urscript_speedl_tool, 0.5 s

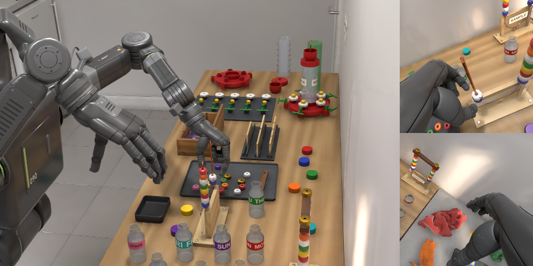R -149 482 823, 0 100 0, 98 0 -20, 96, tips 15 -12 123, 21 106 124, 4 106 125, -13 107 122, -28 104 102. L -3 775 1287, -7 94 -33, -98 -1 20, 16, tips 15 -25 124, 15 -69 125, 6 -43 74, -10 -40 66, -21 -39 59. Base. Camera 914, -2 46 89, 100 5 0

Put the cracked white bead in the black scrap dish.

speedl(in_tool([0.000, 0.001, 0.000, 0.00, 0.00, 0.00]), a=5) # right
rq_move(0) # right
set_thumb([0.000, 0.000, 0.000]) # right
set_index([0.000, 0.000, 0.000]) # right
set_middle([0.000, 0.000, 0.000]) # right
set_ring([0.000, 0.000, 0.000]) # right
set_little([0.000, 0.000, 0.000]) # right
speedl(in_tool([0.016, 0.001, 0.011, 0.00, 0.00, 0.00]), a=5) # left
rq_move(212) # left
set_thumb([0.000, 0.000, 0.000]) # left
set_index([0.000, 0.000, 0.000]) # left
set_middle([0.000, 0.000, 0.000]) # left
set_ring([0.000, 0.000, 0.000]) # left
set_little([0.000, 0.000, 0.000]) # left
set_base([0.000, 0.000, 0.000])
